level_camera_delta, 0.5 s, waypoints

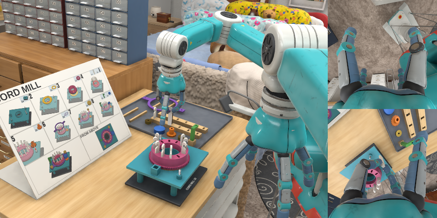R 46 473 965, 4 99 15, 95 0 -31, 7, tips 0 -10 123, 84 0 118, 0 10 123, -81 0 120. L 178 335 439, 0 100 0, -9 0 100, 126, tips 0 73 123, 73 0 123, 0 -73 123, -73 0 123. Base. Camera 1380, 2 44 90, 100 -5 0

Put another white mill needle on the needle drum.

R477505418500577500493t500512494i500500500m500484491r504500502 L500500500 B500500500
